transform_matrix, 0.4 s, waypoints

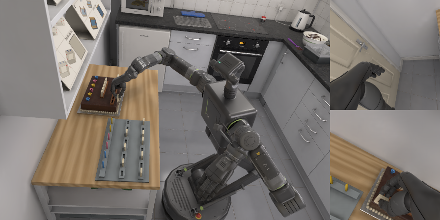R 567 -283 137, 9 19 -98, 96 -28 3, 3, tips 15 37 124, 24 56 125, 6 55 125, -10 43 56, -22 41 51. L 343 432 258, 0 -1 -100, -91 -42 0, 96, tips 15 12 123, 21 -106 124, 4 -106 125, -13 -107 122, -28 -104 102. Base. Camera 726 831 999, -30 -71 -64, -95 28 12
right matrix: 0.264 0.961 0.088 0.567 0.943 -0.276 0.187 -0.283 0.204 0.034 -0.978 0.137; gripper: 0.003; thumb: 0.015 0.037 0.124; index: 0.024 0.056 0.125; middle: 0.006 0.055 0.125; ring: -0.010 0.043 0.056; little: -0.022 0.041 0.051
left matrix: 0.422 -0.907 0.000 0.343 -0.907 -0.422 -0.010 0.432 0.009 0.004 -1.000 0.258; gripper: 0.096; thumb: 0.015 0.012 0.123; index: 0.021 -0.106 0.124; middle: 0.004 -0.106 0.125; ring: -0.013 -0.107 0.122; little: -0.028 -0.104 0.102
base: 0.000 0.000 0.000

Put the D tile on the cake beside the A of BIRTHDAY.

right matrix: 0.271 0.958 0.095 0.550 0.939 -0.284 0.192 -0.452 0.211 0.037 -0.977 0.152; gripper: 0.000; thumb: 0.016 0.051 0.120; index: 0.023 0.048 0.123; middle: 0.005 0.048 0.121
left matrix: 0.422 -0.907 0.000 0.342 -0.907 -0.422 -0.010 0.431 0.009 0.004 -1.000 0.259
